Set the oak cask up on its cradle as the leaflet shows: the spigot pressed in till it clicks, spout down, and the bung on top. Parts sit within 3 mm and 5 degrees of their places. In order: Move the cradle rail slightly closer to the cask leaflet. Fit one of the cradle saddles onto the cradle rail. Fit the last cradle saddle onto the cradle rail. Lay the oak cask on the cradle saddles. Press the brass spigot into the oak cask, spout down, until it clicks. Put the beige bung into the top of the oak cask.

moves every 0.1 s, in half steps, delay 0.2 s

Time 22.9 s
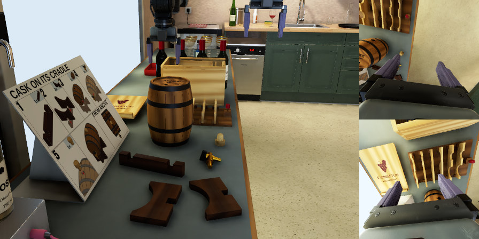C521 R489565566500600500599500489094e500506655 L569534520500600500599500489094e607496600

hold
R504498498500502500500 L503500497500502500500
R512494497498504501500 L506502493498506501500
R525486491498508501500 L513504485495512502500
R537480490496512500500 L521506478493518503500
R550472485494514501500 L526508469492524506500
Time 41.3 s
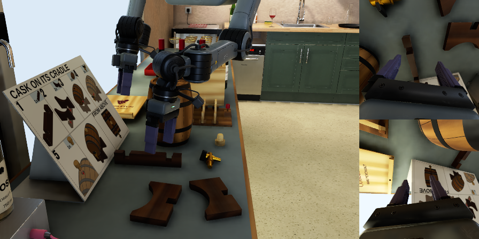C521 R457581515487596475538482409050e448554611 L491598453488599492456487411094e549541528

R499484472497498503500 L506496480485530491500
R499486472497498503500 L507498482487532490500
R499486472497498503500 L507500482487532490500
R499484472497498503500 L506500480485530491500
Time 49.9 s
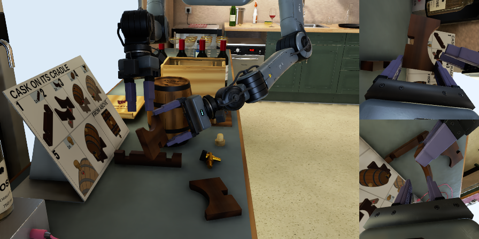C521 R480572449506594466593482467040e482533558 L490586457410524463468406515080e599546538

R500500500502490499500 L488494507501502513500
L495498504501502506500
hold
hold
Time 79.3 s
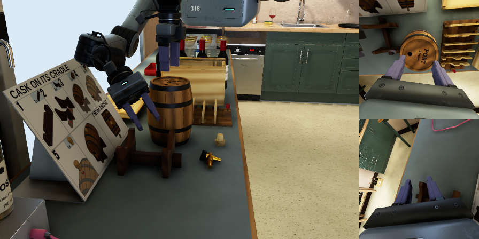C521 R486578443553563443415542466040e453543556 L496556502500600499534501594070e567462512

L500522500500502500500
L500534500
L500540500
L500536500
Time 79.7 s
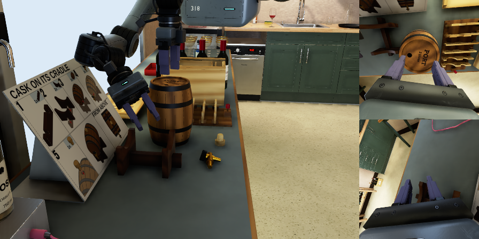C521 R486578443553563443415542466040e453543556 L496559502500600499535500594070e566463511

L500526500
L500516500
L500508500501500502520
L500504500
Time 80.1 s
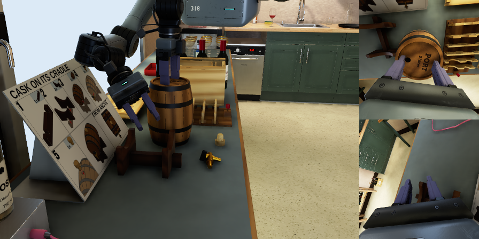C521 R486578443553563443415542466040e453543556 L496566502500600499535500594070e565468510

L500504500
hold
hold
hold
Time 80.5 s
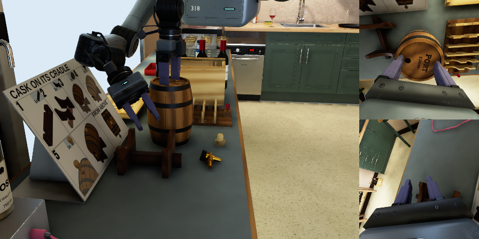C521 R486578443553563443415542466040e453543556 L496567502499600500535500594080e565468509

hold
L500502500
L500500500
L500492500
L500484500500500500500
L499474498
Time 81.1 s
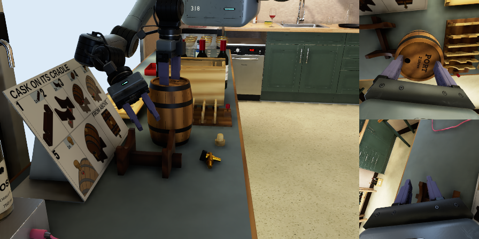C521 R486578443553563443415542466040e453543556 L497567502500600500535500594080e565468510

L497470497
hold
L499490498
hold
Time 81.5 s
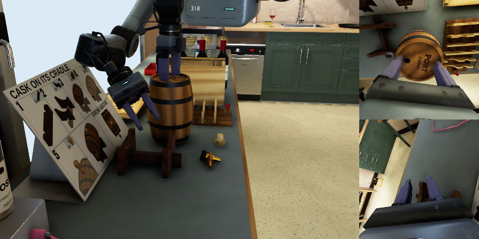C521 R486578443553563443415542466040e453543556 L496564502500600500535500594080e566467510

R499500498 L499492498
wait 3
L499492498500498500500
L499492498500488500500
L499494498500476500500
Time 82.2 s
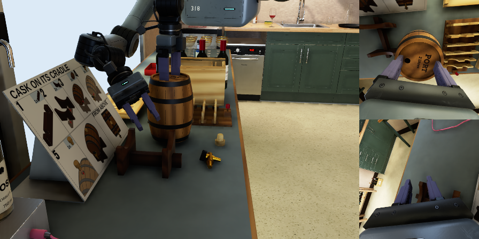C521 R486578443553563443416542466040e453543556 L497563502500600500535500594080e566466510

L499494498500462500500
L499492498500450500500
L499492498500444500500
L499494498500444500500
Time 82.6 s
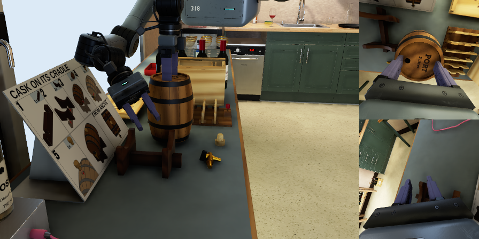C521 R486578443553563443416542466040e453543556 L496563502500600500512500599080e566468509

L499494498500452500500
L500492500500466500500e501492502
R499498498499502498500 L501490497503480501500e502480505
R498494496499504498500 L499488494505492502500e508484503
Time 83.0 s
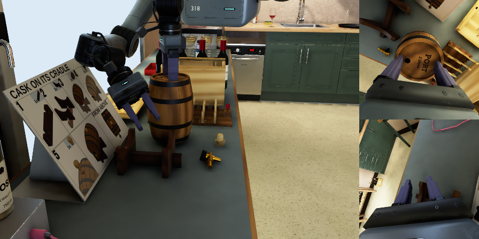C521 R486578443553563443415542466040e453543556 L497564502500600500473500596080e567471508

R498490495499506498500 L501482487511492504500e515496495
R497482493499510498500 L503476481517490508500e522500490
R497480493500514496500 L505472476522486510500
R497478493499516494500 L506470473525484511500
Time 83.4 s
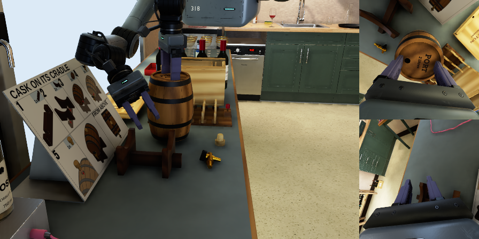C521 R485576443552562441415543470040e453544557 L497562501497600507464492593080e568469508

R496476491498516496500e512518508 L506470473527482512500
R495474489498516496500 L508470473526482515500
R498474490498516495500 L510472474527482517500
R496474491499518494500 L511474475527482517500
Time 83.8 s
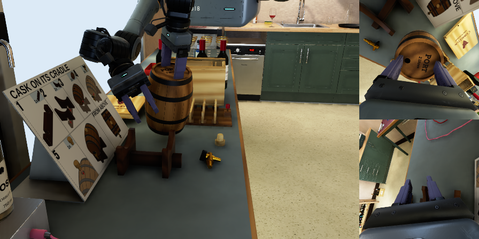C521 R485571441547560435413545480040e455548559 L498557495486596526454471584080e575472505

R496474491500518496500 L512474477526482519500
R495472489498516496500 L513474479524482520500
R496474491498516496500 L513476481526482519500
R494476492498516495500 L514478483527482521500
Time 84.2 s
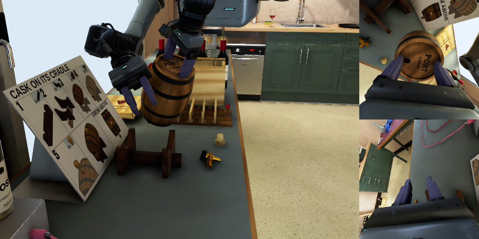C521 R484565439540558429413549491040e456550560 L501552490469586541449449569080e586477501

R494476492499518494500 L514482483526482524500
R496472491499518494500 L514484483524482524500
R496468491498520495500 L510492483524482524500
R493466490498522495500 L506498480522482525500
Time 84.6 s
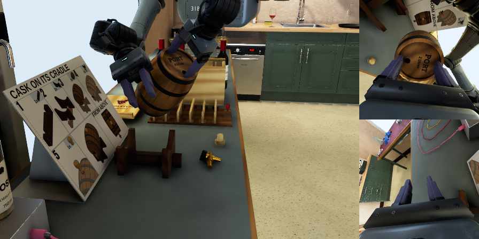C521 R483560438533556424415553502040e458552561 L504549487451572549449430551080e598485499

R493464488499524494500e517504499 L504508474522482525500
R493460488499526492500e519502498 L501516471521480528500
R493460488497526493500e510500498 L500522470519480529500
R493464490498524495500e505498496 L500524470519480529500
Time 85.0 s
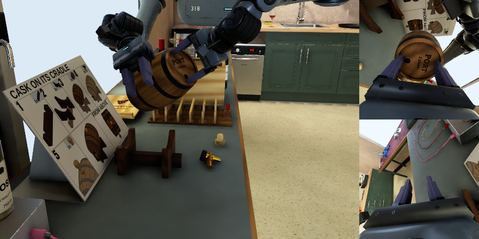C521 R482552435521553418419557516040e461553561 L505551482432554550456416532080e609497499

R493470490499520494500 L498526466517478530500
R497478493498514496500 L498528461515478530500
R498488495499508498500 L501530458515478528500
R497494497500504500500 L501530458513478529500
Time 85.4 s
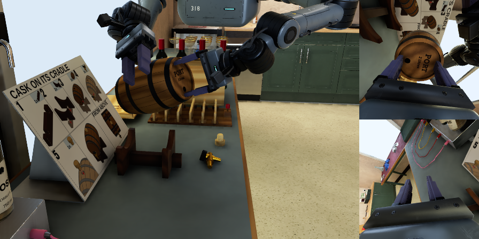C521 R480545433510552415426561528040e463552560 L505558474415534541469406515080e616513503

L500532456512478532500
L499532457510478533500
L497528462507478530500
L494524467505482526500
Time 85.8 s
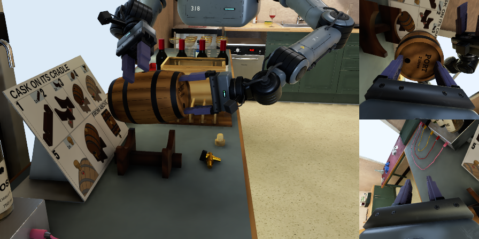C521 R480544433508552415427561530040e462552560 L506567464404515526486401504080e618528508

L496516476505488522500
L495506485504492518500
L494498492
hold
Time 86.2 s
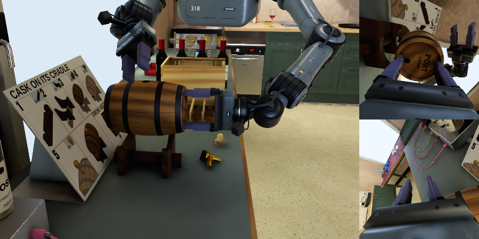C521 R480544433508552415427561530040e462552560 L506573458401501512499400500080e615538513

hold
L497490499500500511500
hold
hold
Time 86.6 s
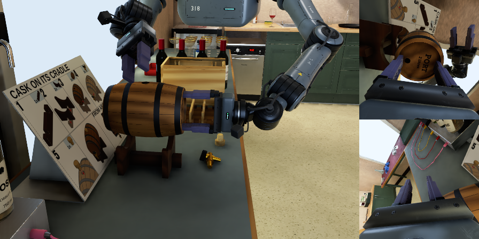C521 R480544433508551415427561530040e462552560 L506574457401501512499400500080e614539513

hold
L499490498
R498498496
hold
hold
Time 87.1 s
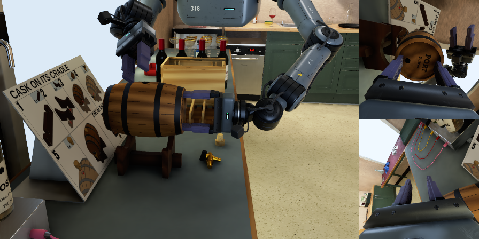C521 R480544433508551415427561530040e462552560 L506574457401500512500400500080e614539513

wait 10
L497492499
L497496499
L497502497
L497508497
L497514499500498509500
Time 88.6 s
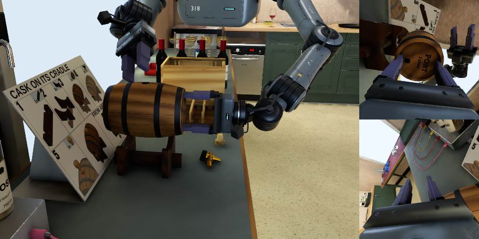C521 R480544433508551415427561530040e462552560 L506575457401500512500400500080e614540513

L498520501
L500526500501500508500
L497522499501500506500
L497514499501500506500
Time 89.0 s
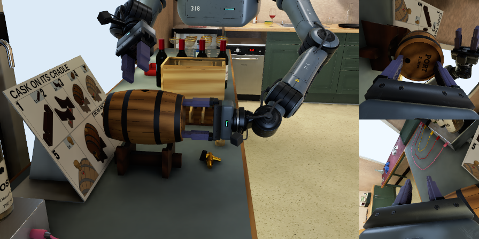C521 R480544433508552415427561530040e462552560 L505580457401501511499400500080e612541514

R499498498 L499510498500500504500
L500506500
L500508500502500504500
hold
